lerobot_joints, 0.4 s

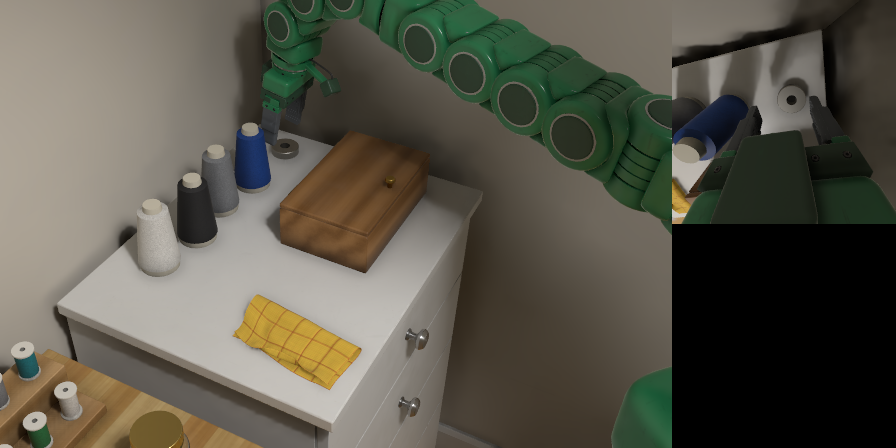R joints -29 28 0 0 3 30 -15, 837 446 62, 12 12 -99, 69 -73 0, 70. Camera -383 748 842, 74 -25 -62, -30 -95 2
{"j1.pos": -28.6, "j2.pos": 27.7, "j3.pos": -0.1, "j4.pos": -0.4, "j5.pos": 2.6, "j6.pos": 29.7, "j7.pos": -14.5, "grip.pos": 74}

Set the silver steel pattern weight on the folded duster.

{"j1.pos": -28.1, "j2.pos": 28.2, "j3.pos": 0.0, "j4.pos": -0.3, "j5.pos": 2.7, "j6.pos": 29.1, "j7.pos": -15.2, "grip.pos": 74}
